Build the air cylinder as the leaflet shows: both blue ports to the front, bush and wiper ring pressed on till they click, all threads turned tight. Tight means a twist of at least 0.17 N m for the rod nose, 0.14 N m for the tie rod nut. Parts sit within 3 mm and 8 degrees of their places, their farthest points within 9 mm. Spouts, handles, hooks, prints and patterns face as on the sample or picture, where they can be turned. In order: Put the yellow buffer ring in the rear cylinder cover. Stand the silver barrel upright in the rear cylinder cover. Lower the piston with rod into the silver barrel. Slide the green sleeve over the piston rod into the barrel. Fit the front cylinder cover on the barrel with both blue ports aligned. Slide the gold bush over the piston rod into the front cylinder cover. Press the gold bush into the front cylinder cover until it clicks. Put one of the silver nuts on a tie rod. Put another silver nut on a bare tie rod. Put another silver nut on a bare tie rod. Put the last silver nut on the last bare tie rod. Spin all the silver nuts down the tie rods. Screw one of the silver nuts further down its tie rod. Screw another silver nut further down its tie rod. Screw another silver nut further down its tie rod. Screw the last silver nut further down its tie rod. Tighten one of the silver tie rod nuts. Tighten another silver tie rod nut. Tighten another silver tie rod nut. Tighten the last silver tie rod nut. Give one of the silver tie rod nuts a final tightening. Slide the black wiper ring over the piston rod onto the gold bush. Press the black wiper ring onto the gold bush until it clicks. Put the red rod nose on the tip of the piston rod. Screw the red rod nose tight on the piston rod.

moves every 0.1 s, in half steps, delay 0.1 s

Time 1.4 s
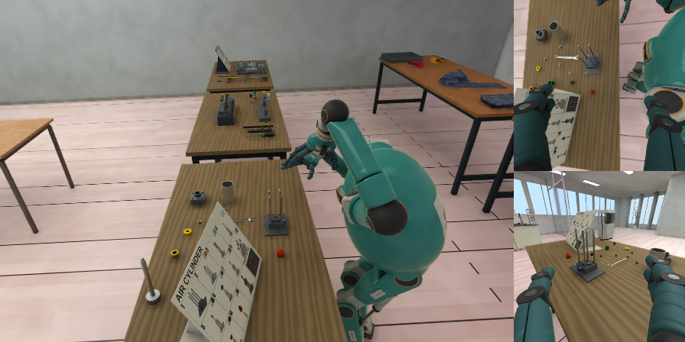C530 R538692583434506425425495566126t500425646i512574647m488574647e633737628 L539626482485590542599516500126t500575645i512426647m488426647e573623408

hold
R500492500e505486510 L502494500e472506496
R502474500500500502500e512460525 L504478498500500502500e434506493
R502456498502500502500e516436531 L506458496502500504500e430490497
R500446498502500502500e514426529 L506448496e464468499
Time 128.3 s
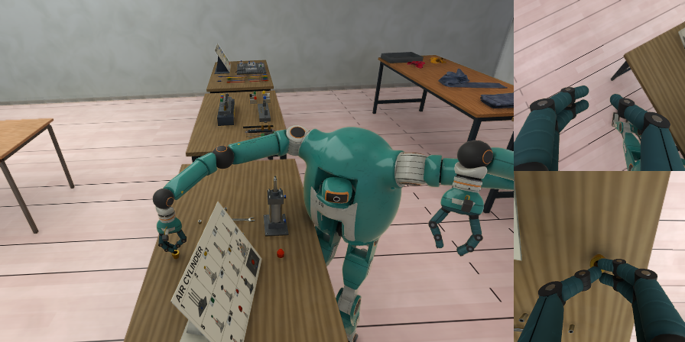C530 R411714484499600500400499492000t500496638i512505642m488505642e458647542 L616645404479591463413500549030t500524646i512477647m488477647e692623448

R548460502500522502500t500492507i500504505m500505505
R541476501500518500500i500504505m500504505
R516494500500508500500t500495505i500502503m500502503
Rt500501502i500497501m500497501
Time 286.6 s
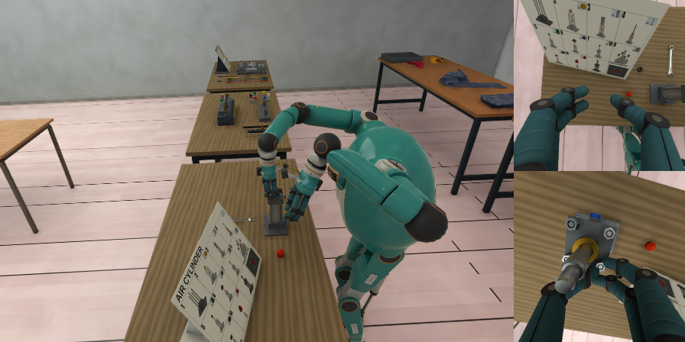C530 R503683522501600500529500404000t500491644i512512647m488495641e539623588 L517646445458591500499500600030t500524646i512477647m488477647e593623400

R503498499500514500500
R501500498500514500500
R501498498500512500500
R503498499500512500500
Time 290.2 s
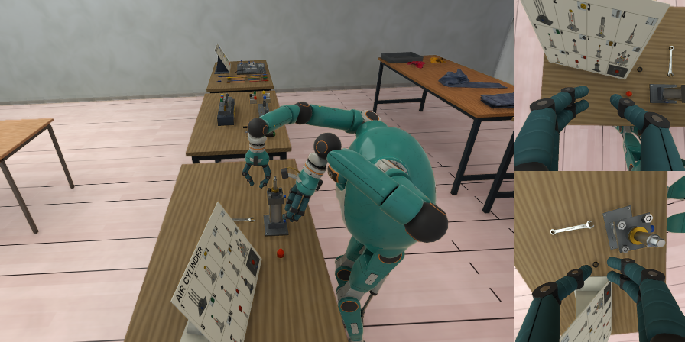C530 R492668521496600498599504489021t500480645i512519646m488519647e541620580 L517646445458591500499500600030t500524646i512477647m488477647e593623400

R491492503500460506500
R490492505500466506500
R492494506500474506500
R494496506501478504500
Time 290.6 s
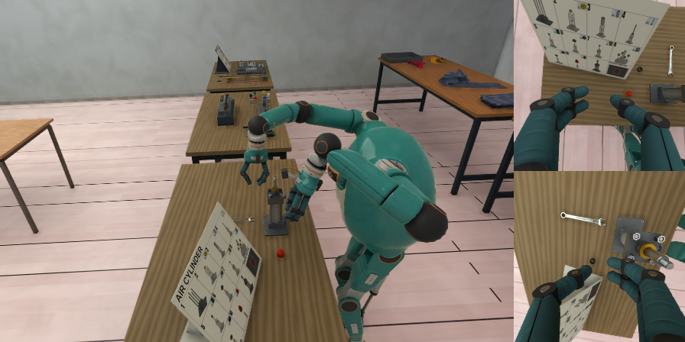C530 R490666522491600496597509522021t500480645i512519646m488519647e541619582 L517646445458591500499500600030t500524646i512477647m488477647e593623400

R496498507501478504500
R498498508501474504500
R500498513503466505500
R500498519504456508500
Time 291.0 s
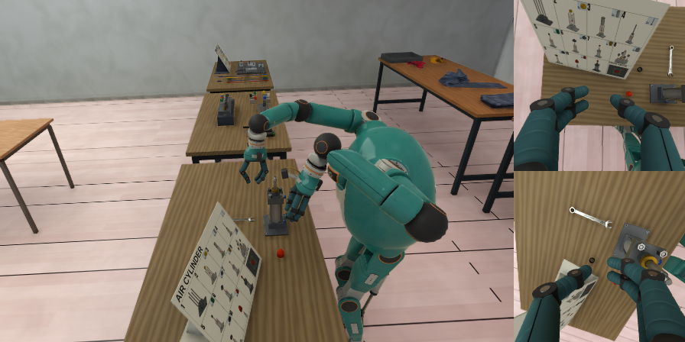C530 R488666524488599495591513539021t500480645i512519646m488519647e540619585 L517646445458591500499500600030t500524646i512477647m488477647e593623400

R499496523505446510500
R501496523505440510500
R501496523508440509500
R499498523508444507500
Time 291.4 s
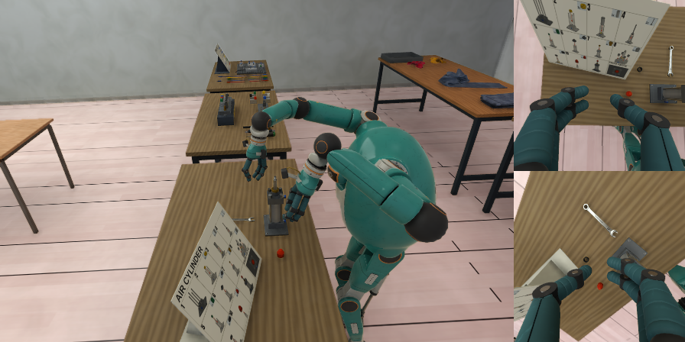C530 R488665528483598493568517571021t500480645i512519646m488519647e540619593 L517646445458591500499500600030t500524646i512477647m488477647e593623400

R500498513505466504500
R501500504502488501500
R500500500
hold
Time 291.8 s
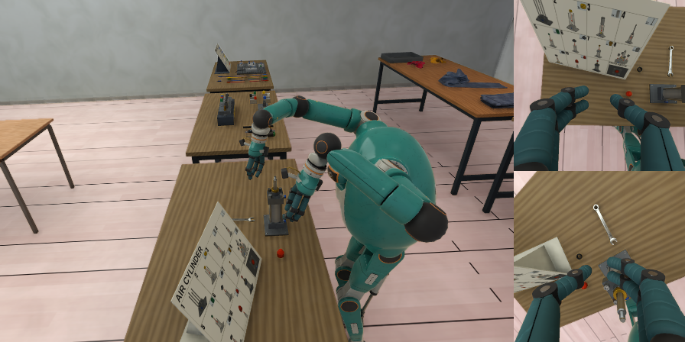C530 R488664531482598492546516587021t500480645i512519646m488519647e540619598 L517646445458591500499500600030t500524646i512477647m488477647e593623400

R500500500502496501500
R499498510505476504500
R500496519509452505500
R498496525511440504500
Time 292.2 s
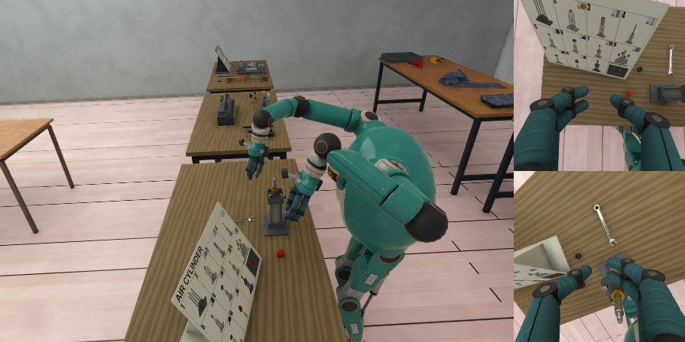C530 R488664533481598492534514593021t500480645i512519646m488519647e540619600 L517646444458591500499500600030t500524646i512477647m488477647e593623400

R498498525514440502500
R499498523515442500500
R500496521513446500500
R498496518509454499500
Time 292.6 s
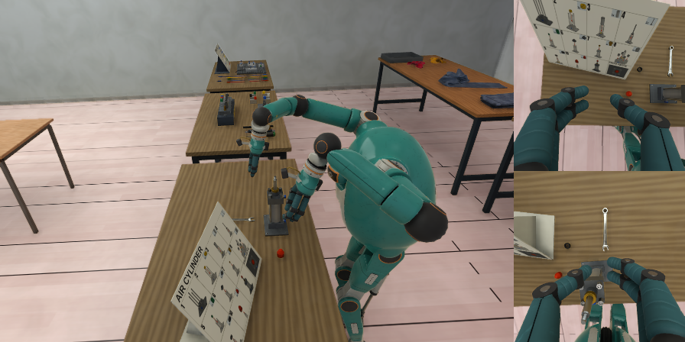C530 R488664537482598493495506600021t500480645i512519646m488519647e540619602 L517646445458591500499500600030t500524646i512477647m488477647e593623400

R500498515507464498500
R499500508507474498500
R501500504504480499500
R501500503504482499500
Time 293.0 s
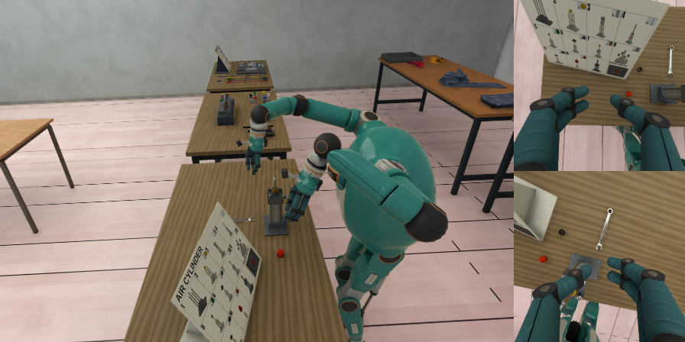C530 R488663540485599494465500594021t500480645i512519646m488519647e540619603 L517646445458591500499500600030t500524646i512477647m488477647e593623400

R501500503503482499500
R503502503503484499500
R503502503504484499500
R502502501504482499500
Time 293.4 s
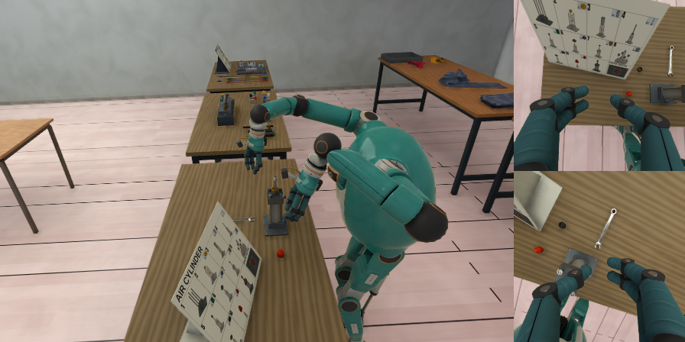C530 R488663541486599494455499589021t500480645i512519646m488519647e540620604 L517646445458591500499500600030t500524646i512477647m488477647e593623400

R502502501503482499500
R504504501503482499500
R506504500504478499500
R509506497505468497500
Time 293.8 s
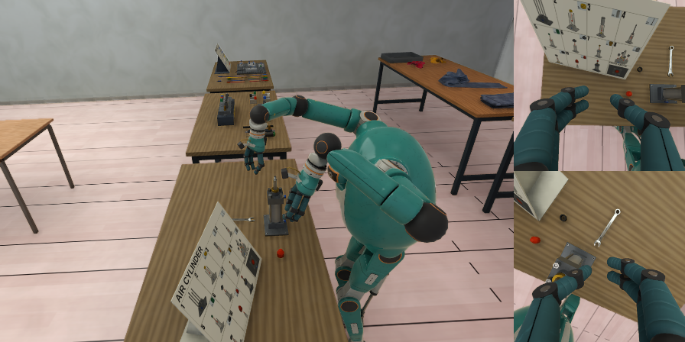C530 R489664541488599495443497582021t500480645i512519646m488519647e540620603 L517646445458591500499500600030t500524646i512477647m488477647e593623400

R511510493506458495500
R513512493509450492500
R515514492509444492500
R517514493509440492500
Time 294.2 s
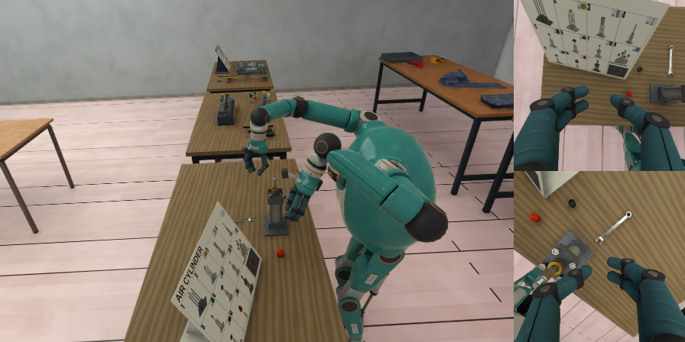C530 R492666540492600496420496560021t500480645i512519646m488519647e540621602 L517646445458591500499500600030t500524646i512477647m488477647e593623400

R518514491507438492500
R518512491504438493500
R518514491504438495500
R519514493503438497500
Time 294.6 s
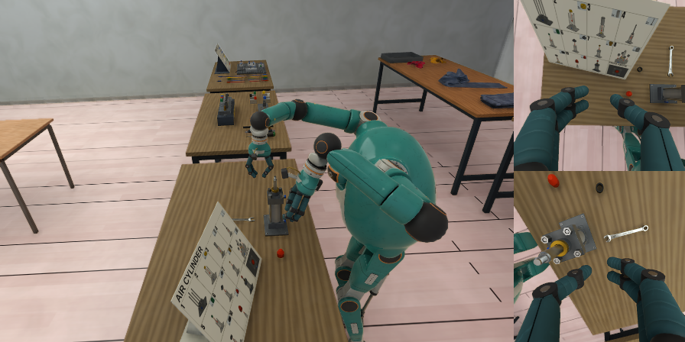C530 R496669538498600499401499513021t500480645i512519646m488519647e539624599 L517646445458591500499500600030t500524646i512477647m488477647e593623400

R519514493503438499500
R519514493503438499500
R517514493501438498500
R517514493501440498500
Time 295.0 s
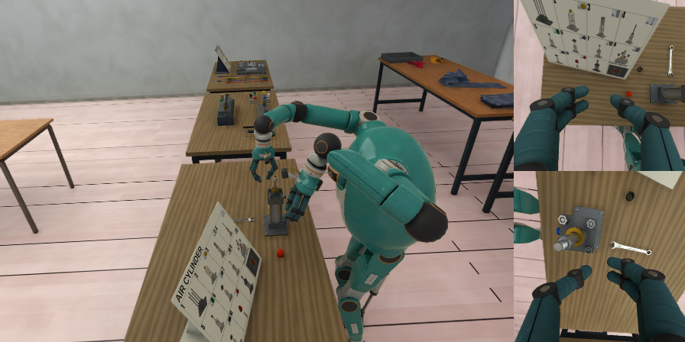C530 R500672537499600500404499472021t500480645i512519646m488519647e538626600 L517646445458591500499500600030t500524646i512477647m488477647e593623400

R517514493500442500500
R514512494500452500500
R510508495500466500500
R505504497500482500500
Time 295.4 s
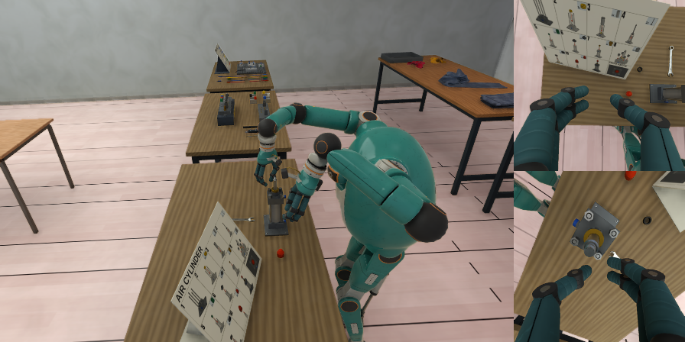C530 R503675535499600500424499435021t500480645i512519646m488519647e538628601 L517646445458591500499500600030t500524646i512477647m488477647e593623400

hold
R500500500
hold
R500502500501500498500
R501514498
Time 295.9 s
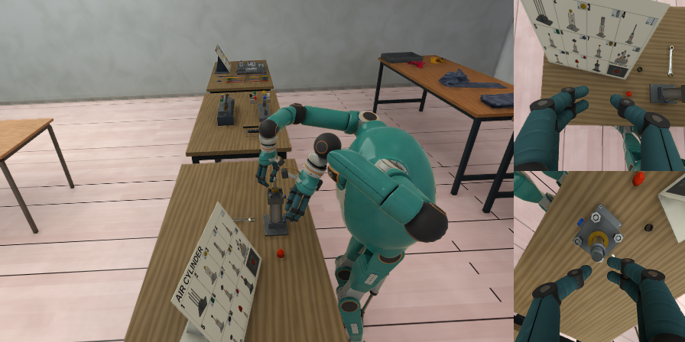C530 R504675535499600500430499429021t500480645i512519646m488519647e538628601 L517646445458591500499500600030t500524646i512477647m488477647e593623400

R501530498501500498500
R500536500
R500532500
R500520500
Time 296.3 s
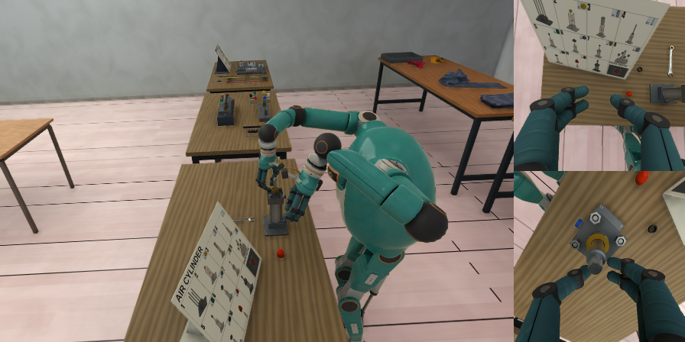C530 R504681535501600500430500429021t500480645i512519646m488519647e537631601 L517646445458591500499500600030t500524646i512477647m488477647e593623400

hold
hold
hold
R497498501t500505500i500495500m500495500
hold
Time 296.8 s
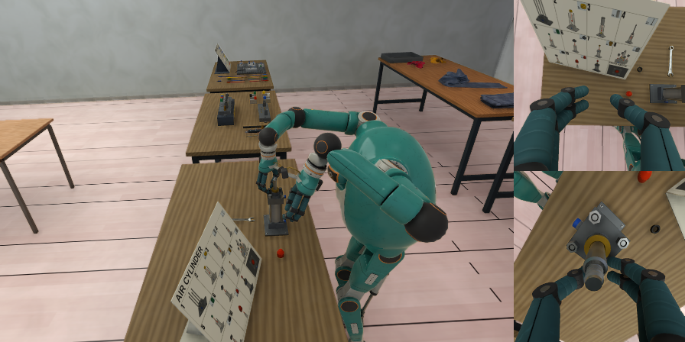C530 R504683535500600500430500429021t500480645i512519646m488519647e537633601 L517646445458591500499500600030t500524646i512477647m488477647e593623400

Rm500495500
Rt500505500i500495500m500495500
Ri500495500m500495500
Rt500505500i500495500m500495500
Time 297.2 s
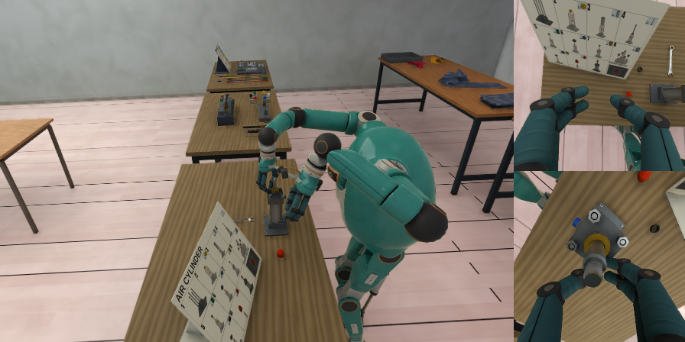C530 R504683535500600500430500429011t500486645i512514646m488513647e537633601 L517646445458591500499500600030t500524646i512477647m488477647e593623400

Rt500499500i500499500m500495500
Rm500495500
Rt500502499i500498499m500499499
Rt500516494i500489496m500492496
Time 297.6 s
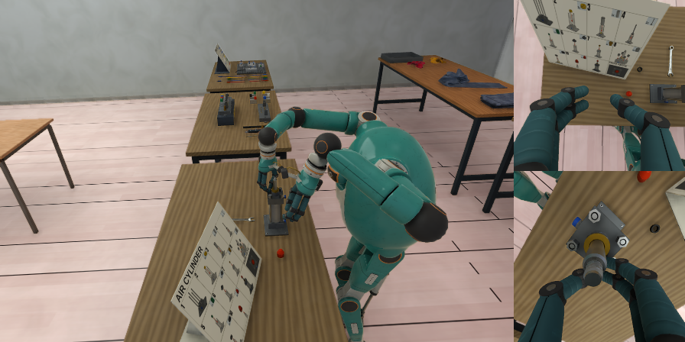C530 R504683535500600500430500429007t500486646i512512647m488507647e537633601 L517646445458591500499500600030t500524646i512477647m488477647e593623400

Rt500527486i500480491m500483491
Rt500533479i500473486m500478487
Ri500473485
R499500497500502500500t500530481i500471485m500487492
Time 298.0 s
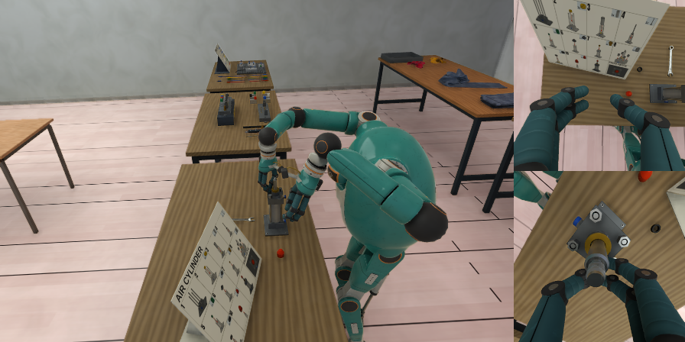C530 R504683535501600500430500429000t500491645i512512647m488497641e537633601 L517645445458591500499500600030t500524646i512477647m488477647e593623400

R499500497500514500500t500529481
R501500498499528502500
R501500498499536502500m500489493
R501500498500536500500
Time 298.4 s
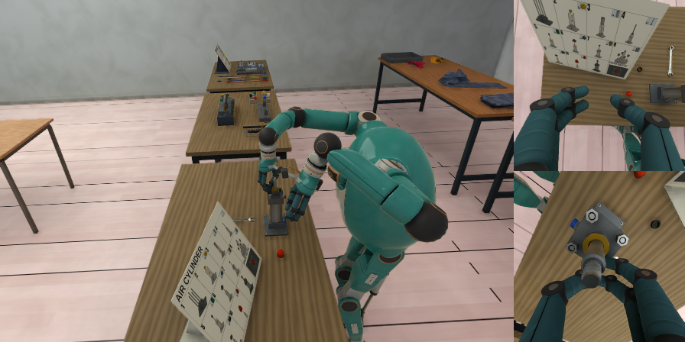C530 R504683535500600500421500439000t500491644i512512647m488495641e537632602 L517645445458591500499500600030t500524646i512477647m488477647e593623400

R501500498500536500500
R501500498500536500500
R501500498500536500500
R501500498499536502500
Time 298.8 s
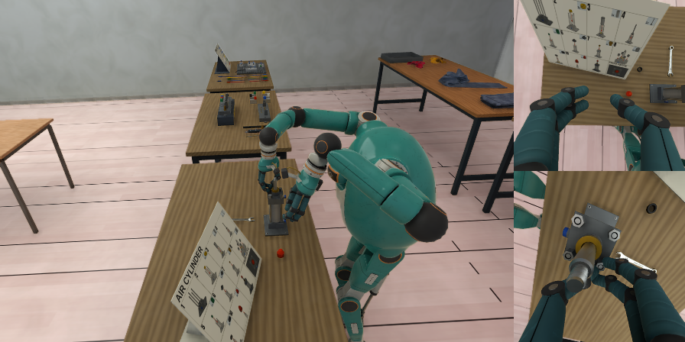C530 R504683535500600500409500459000t500491644i512512647m488495641e537632602 L517646445458591500499500600030t500524646i512477647m488477647e593623400

R501500498499536502500
R501500498500536500500
R499500497500536500500
R499500497502536501500
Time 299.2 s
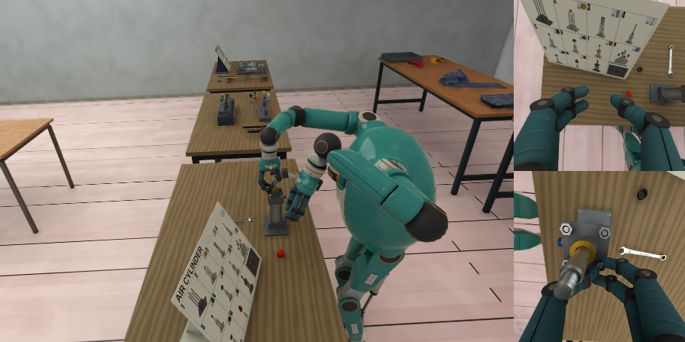C530 R505683535500600500401500485000t500491644i512512647m488495641e537632603 L517646445458591500499500600030t500524646i512477647m488477647e593623400

R501500498500536500500
R501500498500532500500
R498500499500520500500
hold
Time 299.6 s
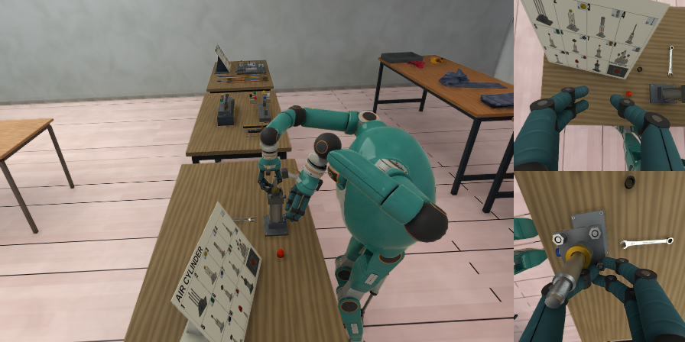C530 R505683535500600500400500510000t500491644i512512647m488495641e538631602 L517646445458591500499500600030t500524646i512477647m488477647e593623400

R498500499500504500500
Rt500528482i500470484
hold
hold
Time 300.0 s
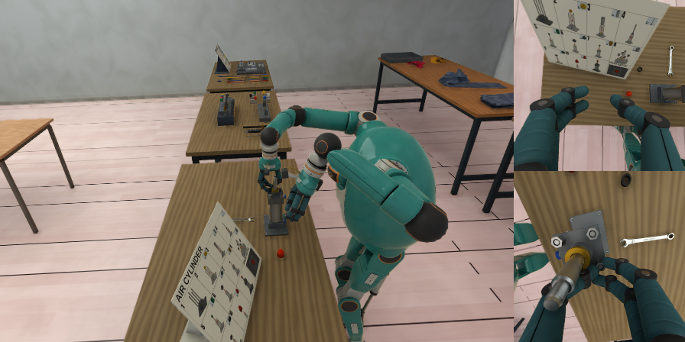C530 R505683535500600500401500513000t500491644i512512647m488495641e538631602 L517646445458591500499500600030t500524646i512477647m488477647e593623400

R498500499500510500500
R499500497500518500500
R499500497500514500500
hold
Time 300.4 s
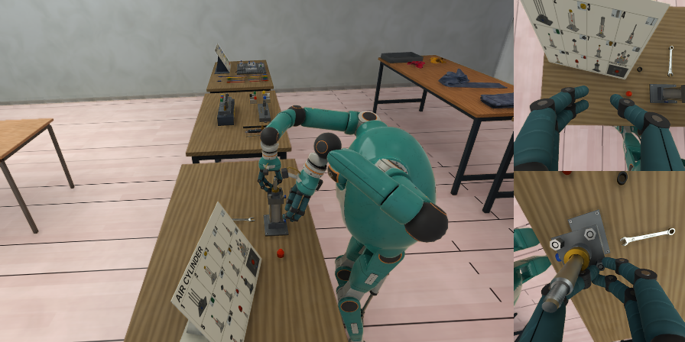C530 R505683535500600500402500521000t500491644i512512647m488495641e538631603 L517645445458591500499500600030t500524646i512477647m488477647e593623400

hold
R500498500t500522488i500477489m500491495
Rt500508497i500492497m500497499
R500498500t500499500i500501500m500501500
Rt500498500i500502500m500502500
Rt500497499i500503499m500503499
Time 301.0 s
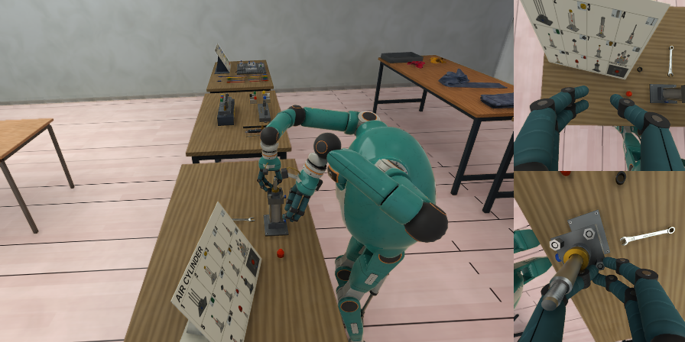C530 R505683536500600500402500521000t500489645i512514647m488497642e538631603 L517646445458591500499500600030t500524646i512477647m488477647e593623400

R501496498t500497499i500503499m500504500
R501482498t500491500i500506499m500515503
R503468499502502501500t500490501m500517505
R504468499502506501500t500490501i500502500m500515504
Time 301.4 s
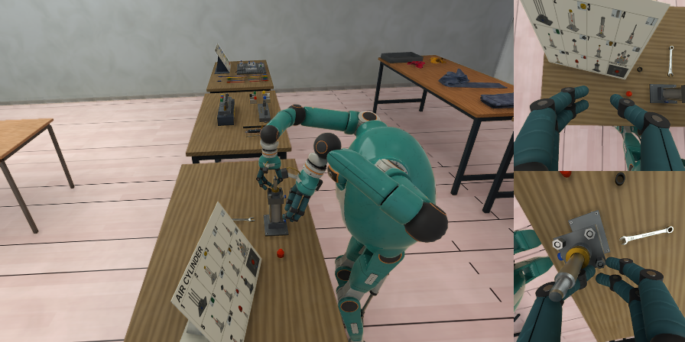C530 R505680535500600500402500522011t500484644i512518646m488505643e538630603 L517646445458591500499500600030t500524646i512477647m488477647e593623400

R508478501500510500500t500493501m500509503
R508490501500516500500t500500501m500505501
R506496500500520500500t500503500i500499500m500503501
R509498499500526500500t500504500
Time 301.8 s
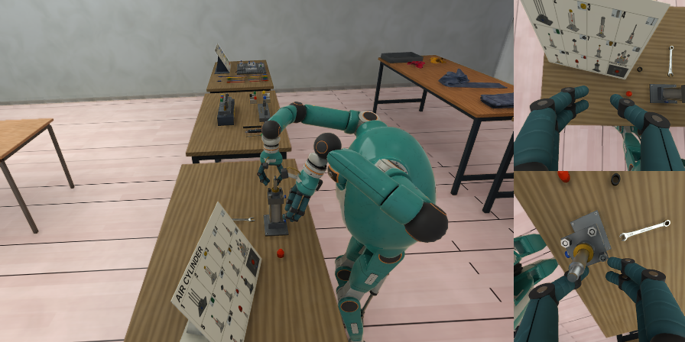C530 R507676535500600500405500531024t500477646i512519646m488517646e538627602 L517646445458591500499500600030t500524646i512477647m488477647e593623400

R513498500500532500500
R519500500499540502500
R523502499499548502500
R524502497500552500500
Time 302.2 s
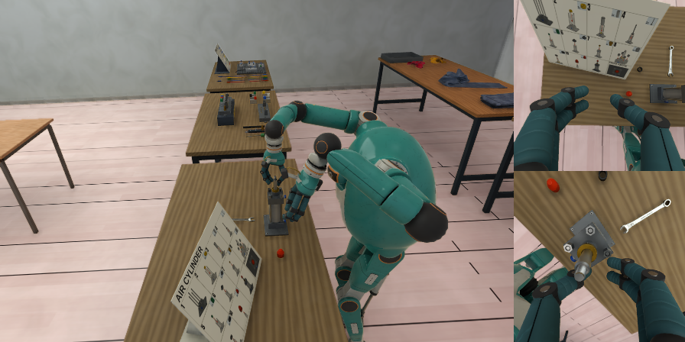C530 R510676535500600500417499555021t500480645i512519646m488518647e539626603 L517646445458591500499500600030t500524646i512477647m488477647e593623400

R524502497500552500500
R520502498500546500500
R513502500500536500500
R510504501500530500500
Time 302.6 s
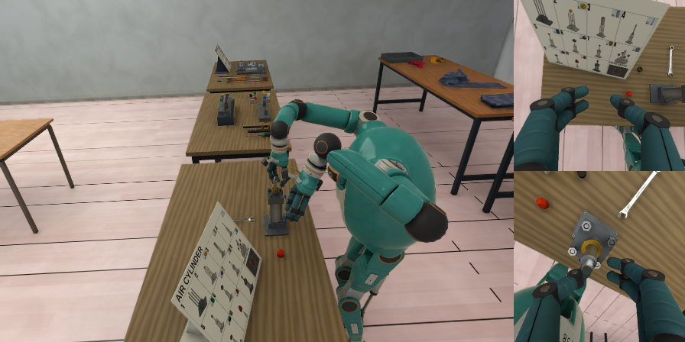C530 R515676535500600501442499581021t500480645i512519646m488518647e539625605 L517646445458591500499500600030t500524646i512477647m488477647e593623400

R508504501500526500500
R509510499500520500500
R511518499499514502500
R509528499
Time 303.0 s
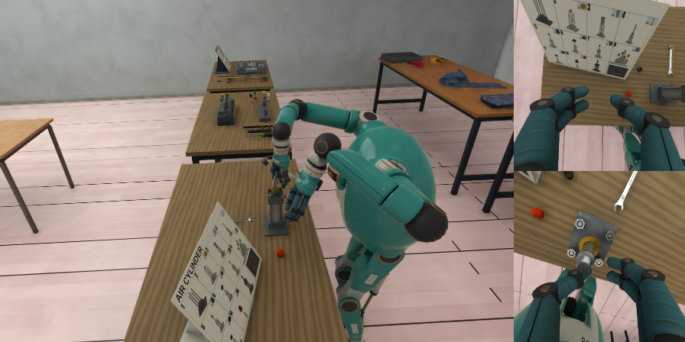C530 R517678535500600501457499590021t500480645i512519646m488518647e539625605 L517646445458591500499500600030t500524646i512477647m488477647e593623400

R504532499
R500522500
hold
hold
